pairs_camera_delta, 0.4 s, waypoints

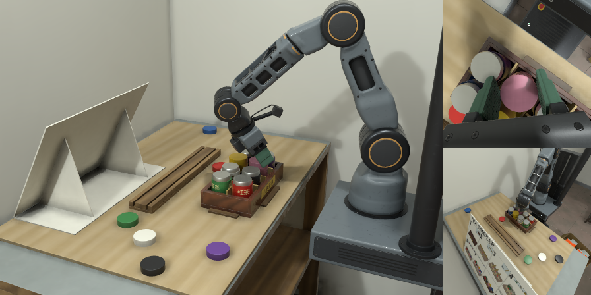R 108 24 1365, 50 71 49, 35 35 -87, 51. Base. Camera 1444, 0 -93 -38

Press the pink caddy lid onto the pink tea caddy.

position x=+0 y=+0 z=+0 rotation rx=-0.1 ry=+0.0 rz=+0.0 grip=+15 | base forward=+0 left=+0 turn_left=+0.0
